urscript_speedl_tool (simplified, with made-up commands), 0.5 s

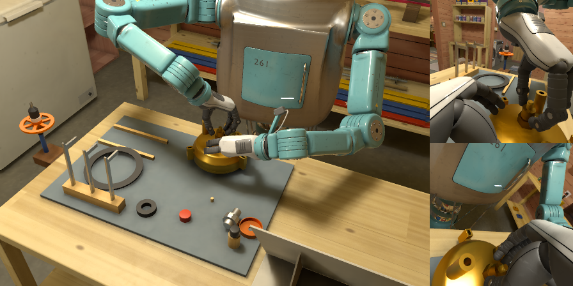R 22 683 887, 0 100 0, 95 0 30, 26, tips 16 27 124, 21 68 125, 4 68 126. L 36 705 845, -25 66 71, 96 10 25, 67, tips 16 -5 124, 21 -87 125, 4 -88 125. Base. Camera 792, 1 64 77, 100 -1 0

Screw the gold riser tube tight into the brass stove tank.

right: speedl(in_tool([-0.001, 0.003, 0.001, 0.00, 0.00, 0.54]), a=5)
right: rq_move(225)
right: set_thumb([-0.001, 0.014, 0.000])
right: set_index([0.002, -0.019, 0.000])
right: set_middle([0.000, -0.017, -0.001])
left: speedl(in_tool([0.000, 0.000, 0.000, 0.00, 0.00, 0.00]), a=5)
left: rq_move(119)
left: set_thumb([-0.002, -0.002, 0.003])
left: set_index([0.000, 0.000, 0.000])
left: set_middle([0.000, 0.000, 0.000])
set_base([0.000, 0.000, 0.000])
